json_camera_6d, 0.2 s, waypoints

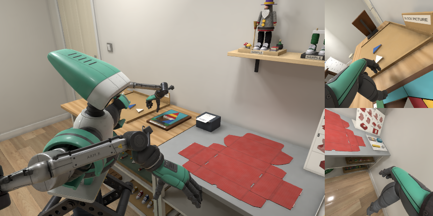R 41 256 668, 3 92 39, 100 0 -9, 96, tips 15 -12 123, 21 106 124, 4 106 125, -13 107 122, -28 104 102. L -63 6 1658, -5 89 46, 73 34 -59, 61, tips 15 -9 124, 24 -85 125, 6 -85 125, -10 -40 66, -21 -39 59. Base. Camera 725, -3 -92 -39
{"right": {"position": [0.041, 0.256, 0.668], "rotation": [0.084, -0.394, 0.915, 0.996, 0.001, -0.091], "gripper": 0.096, "thumb": [0.015, -0.012, 0.123], "index": [0.021, 0.106, 0.124], "middle": [0.004, 0.106, 0.125], "ring": [-0.013, 0.107, 0.122], "little": [-0.028, 0.104, 0.102]}, "left": {"position": [-0.063, 0.006, 1.658], "rotation": [0.677, -0.304, 0.670, 0.734, 0.342, -0.586], "gripper": 0.061, "thumb": [0.015, -0.009, 0.124], "index": [0.024, -0.085, 0.125], "middle": [0.006, -0.085, 0.125], "ring": [-0.010, -0.040, 0.066], "little": [-0.021, -0.039, 0.059]}, "base": [0.000, 0.000, 0.000]}

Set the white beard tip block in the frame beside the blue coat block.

{"right": {"position": [0.041, 0.257, 0.668], "rotation": [0.084, -0.393, 0.916, 0.996, 0.002, -0.091], "gripper": 0.096, "thumb": [0.015, -0.012, 0.123], "index": [0.021, 0.106, 0.124], "middle": [0.004, 0.106, 0.125], "ring": [-0.013, 0.107, 0.122], "little": [-0.028, 0.104, 0.102]}, "left": {"position": [-0.113, -0.009, 1.700], "rotation": [0.658, -0.303, 0.689, 0.752, 0.300, -0.586], "gripper": 0.061, "thumb": [0.015, -0.009, 0.124], "index": [0.024, -0.085, 0.125], "middle": [0.006, -0.085, 0.125], "ring": [-0.010, -0.040, 0.065], "little": [-0.021, -0.039, 0.059]}, "base": [0.000, 0.000, 0.000]}
